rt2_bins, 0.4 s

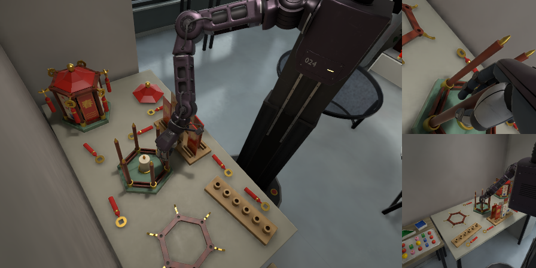R 466 -310 144, 1 0 -100, 99 -15 1, 10, tips 12 28 104, 21 51 105, 4 51 105, -8 36 47, -18 35 43. Base. Camera 853 -21 910, -57 -25 -78, -54 83 12

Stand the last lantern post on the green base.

0 128 128 131 128 128 128 199 129 122 128 128 133 128 128 134 128 128 126 130 129 126 130 128 128 128
